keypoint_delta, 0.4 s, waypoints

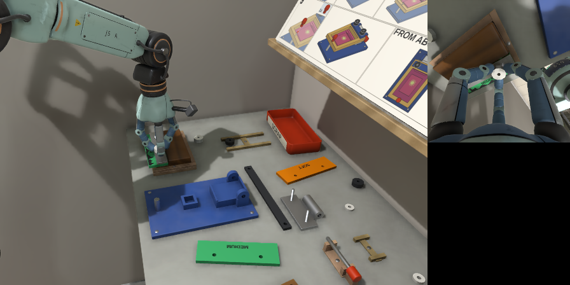R -136 469 726, 0 100 0, -72 0 -70, 20, tips 0 -18 146, 16 9 146, -15 9 146. Base. Camera 523, 0 53 85, 100 0 0

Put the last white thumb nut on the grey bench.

R517481506497501481507501517t500513494i484492492m517491491 B500500500
